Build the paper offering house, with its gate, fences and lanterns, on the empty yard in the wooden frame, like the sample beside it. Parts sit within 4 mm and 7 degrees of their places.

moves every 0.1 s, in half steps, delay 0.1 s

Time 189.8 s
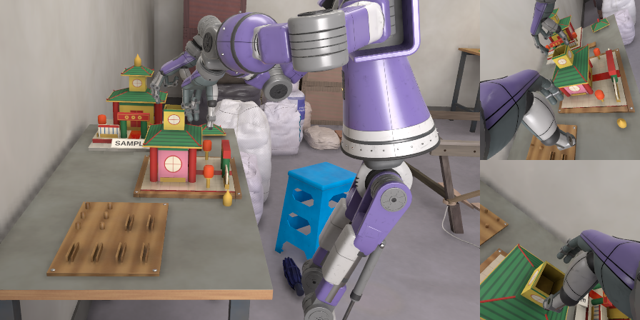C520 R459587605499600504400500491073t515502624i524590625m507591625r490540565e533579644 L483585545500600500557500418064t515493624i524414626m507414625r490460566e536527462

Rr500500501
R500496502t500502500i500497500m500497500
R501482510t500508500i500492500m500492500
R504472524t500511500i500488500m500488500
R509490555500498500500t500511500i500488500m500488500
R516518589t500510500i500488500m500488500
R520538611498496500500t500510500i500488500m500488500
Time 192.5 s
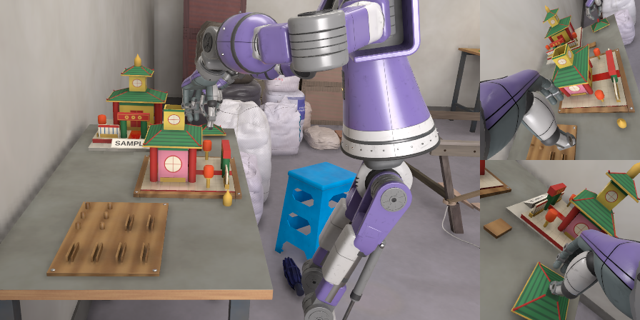C520 R479625719499600499402499479022t515528624i524566625m506566625r490540566e561566686 L483585545500600500557500418064t515493624i524414626m507414625r490460566e536527462

hold
hold
hold
R500512500t500505500i500495500m500496500
R498524500
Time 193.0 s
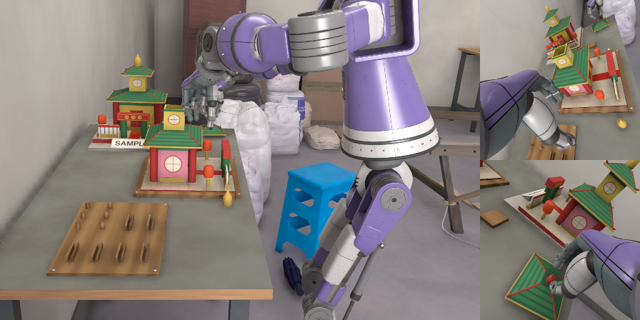C520 R480627724500600500402500478022t515528624i524566625m506566625r490540566e557564686 L483585545500600500557500418064t515493624i524414626m507414625r490460566e536527462

R498530498i500495500m500496500
R498524498t500504500i500495500m500496500
R502518500t500504500i500495500m500496500
R500510500t500504500i500495500m500496500
Rt500504500i500495500m500496500
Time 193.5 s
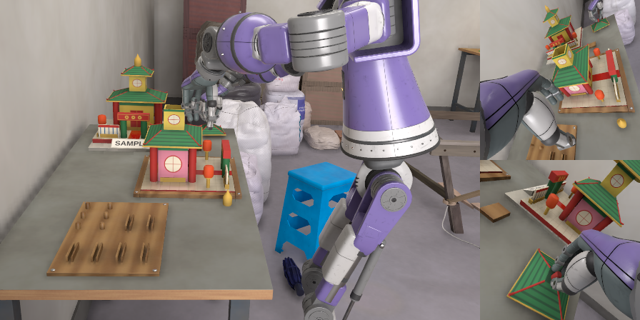C520 R480633724500600500402500478010t515534624i524559626m506560625r490540566e554564685 L483585545500600500557500418064t515493624i524414626m507414625r490460566e536527462

Rt500501500i500499500m500500499
Rt500506498i499498499m500499499r500500499
Rt501509496i499497498m500498498r500500497
Rt501508497m500497499
Rt501508498i499495499m500496499r500500497
